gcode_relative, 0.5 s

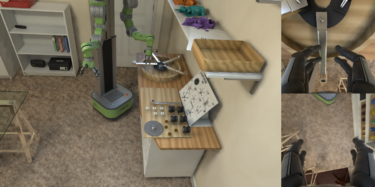R 323 -509 977, 0 0 -100, 86 52 0, 126, tips 18 -74 147, 18 74 147, -18 74 147, -18 -74 147. L 418 138 890, 0 0 -100, 71 -71 0, 36, tips 19 26 146, 18 -26 147, -18 -26 147, -18 26 146. Base. Camera 1506 -1272 1978, -48 59 -65, 74 67 7

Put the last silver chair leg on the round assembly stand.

T1 G91 G1 X0.7 Y-0.7 Z-0.6
T2 G91 G1 X0.7 Y-0.6 Z-0.2 A0.0 B0.0 C0.0 S35.5
M100 (base) 62.3 -63.8 0.0
